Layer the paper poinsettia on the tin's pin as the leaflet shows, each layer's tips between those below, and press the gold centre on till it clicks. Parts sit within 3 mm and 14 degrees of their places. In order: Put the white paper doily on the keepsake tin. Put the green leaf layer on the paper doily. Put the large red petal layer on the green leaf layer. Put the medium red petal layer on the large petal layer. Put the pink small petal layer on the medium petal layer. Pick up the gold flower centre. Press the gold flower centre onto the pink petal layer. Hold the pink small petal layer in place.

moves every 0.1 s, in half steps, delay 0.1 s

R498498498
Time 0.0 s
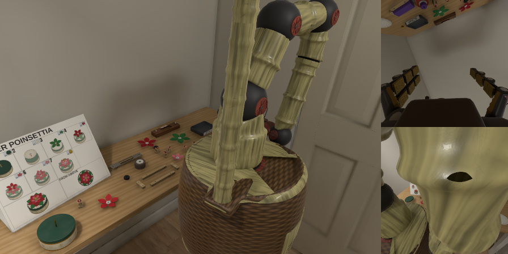C528 R549628531445507583418475448132e602521486

R501500510504498498500
R507502531512496495487
R513508553515490489500
R518516570512486481500
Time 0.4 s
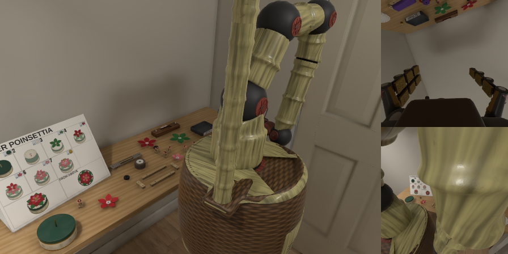C528 R551630537442504581420482443123e600524490

R518522572506486474500
R516524566499486470500
R517524560493488465500
R517526558491490463500
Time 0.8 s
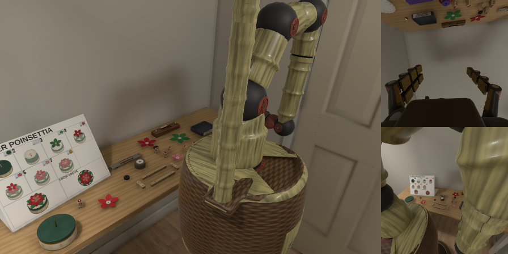C528 R555635551435514575424497435119e597522495

R517528558491492463500
R521526560493492463500
R521522558495490465500
R519518554495486467500
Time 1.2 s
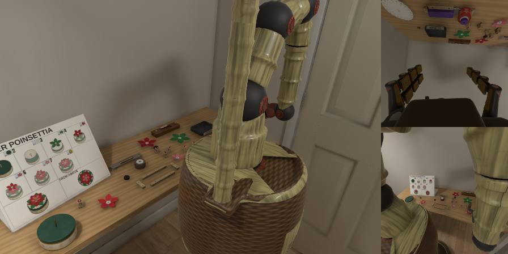C528 R559642565436536568431513429119e590515498

R516512544495482469500
R515508533497476472500
R512506527496472474500
R510506525494472477500
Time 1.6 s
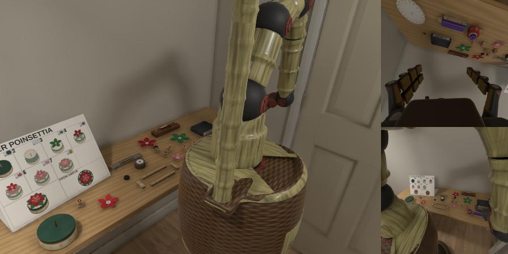C528 R563645575435553554450524417119e585512502

R510508525494472477500
R510508525492472477500
R510508525490474477500
R512510525490476475500
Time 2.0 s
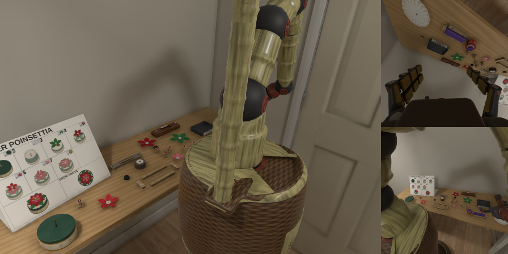C528 R565648581435565539471525408119e583512506

R512512525490476475500
R510512527492476473500
R510512527495478471500
R510514525497478470500
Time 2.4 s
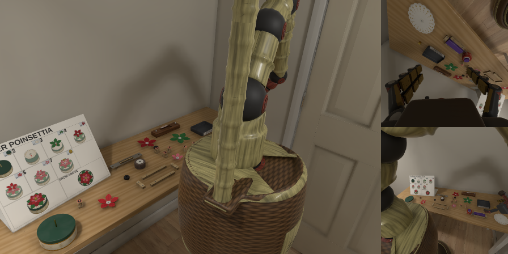C528 R568652588445581520496521402119e578514513

R510516525499478470500
R512514527501480470500
R511516529503480470500
R509520529505478470500
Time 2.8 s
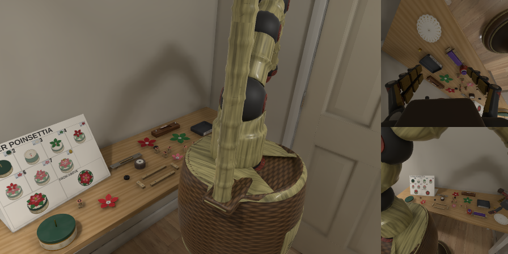C528 R570656595461592512516519403119e572516518

R511522531503476470500
R511524531503476470500
R511526533501476472500
R511528533496476474500
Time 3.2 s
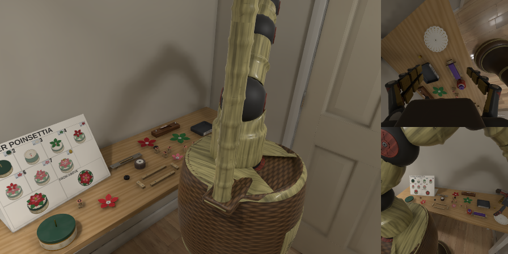C528 R573662602480598507538514409119e566521524

R511532533494474473500
R513534537494474473500
R511540537496478480500
R511546537499486488500
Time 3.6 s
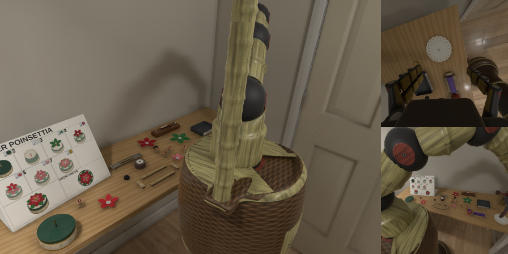C528 R575669610496600500554503416119e562530530

R508546527501492494500
R505536514
R504520504
hold
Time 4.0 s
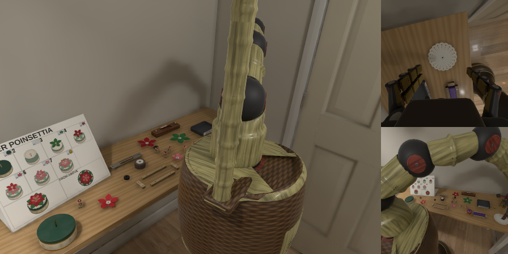C528 R577679616500600499559500419119e560543535

hold
hold
hold
hold
hold
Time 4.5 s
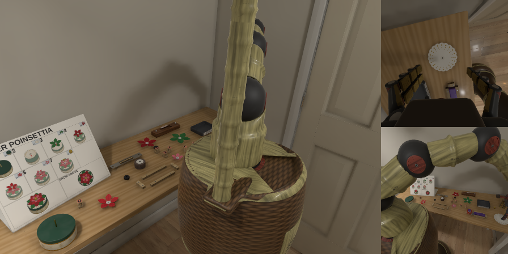C528 R577679616500600500559500419119e561543535

R500494496
R501492494
hold
hold
hold
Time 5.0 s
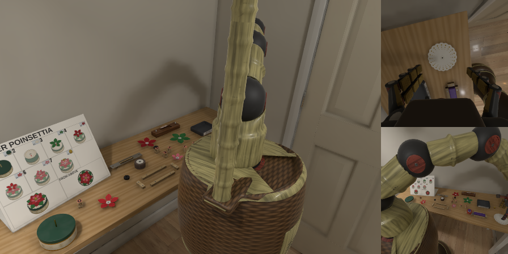C528 R577678616500600500559500419119e561543535

R504498504
R509504511
R511518513500502500500
R509536511
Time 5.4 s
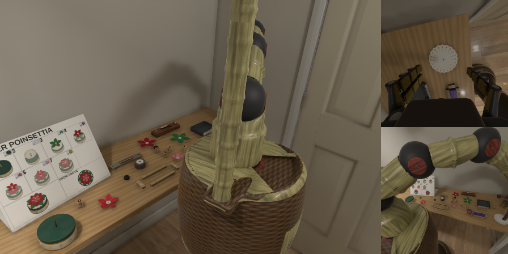C528 R578681618499600499558500419119e561547536

R505564509
R503584506
R502572500
R500542498
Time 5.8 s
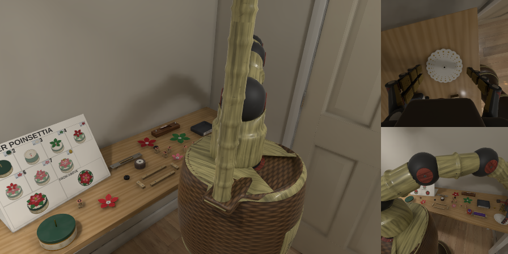C528 R579695620499600499558499418119e562559539

R500518496
R501510494
R500502498
hold
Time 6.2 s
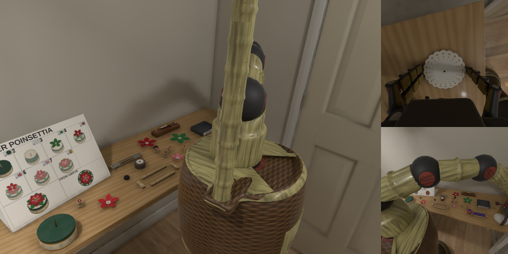C528 R579700620500600499558500418119e562565539

hold
R500496496500500500483
hold
hold
hold
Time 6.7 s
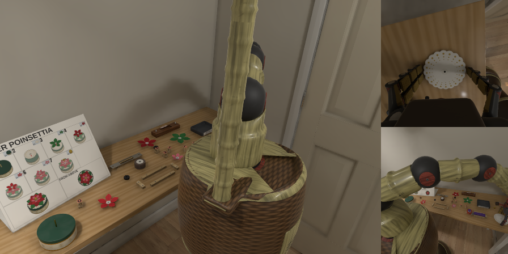C528 R579700620500600499558500418117e562565539

hold
hold
hold
R500496496
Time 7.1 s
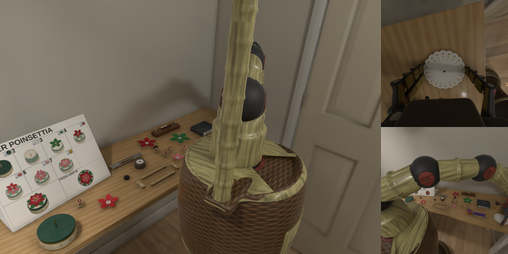C528 R579700620500600500558500418110e562565539

R500490496
R500474496
R500454498
R500442498
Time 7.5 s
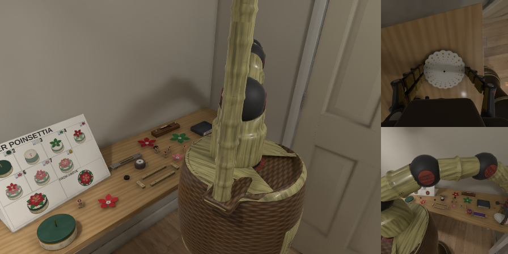C528 R579697620500600500558500418110e562563539

R500446496
R500466496
R500486496
R500496498
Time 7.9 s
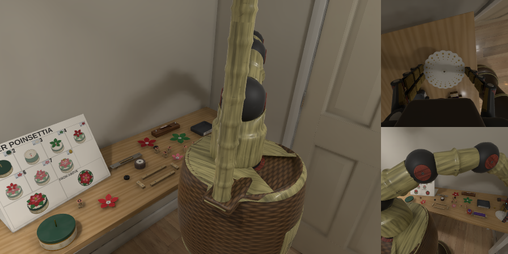C528 R579688620500600499558500418110e562555538

hold
hold
hold
R500494496
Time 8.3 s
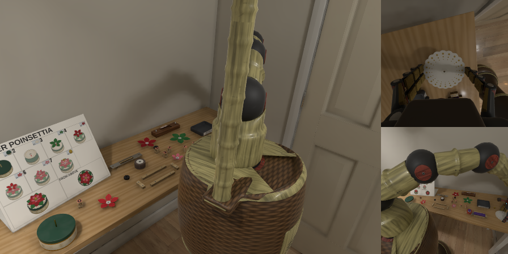C528 R579688620500600499558500418110e562555538

R500494496
hold
hold
R493476489
R484458478
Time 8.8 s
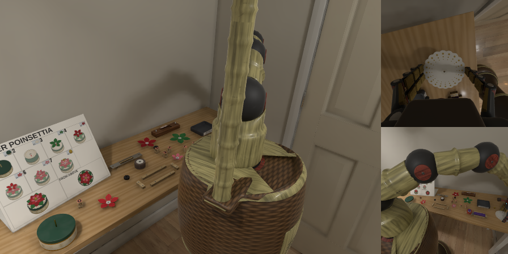C528 R579688620499600499558500418110e562553537

R466450459500496500500
R450456435500492500500
R438462426500492500490
R431472420498492500500
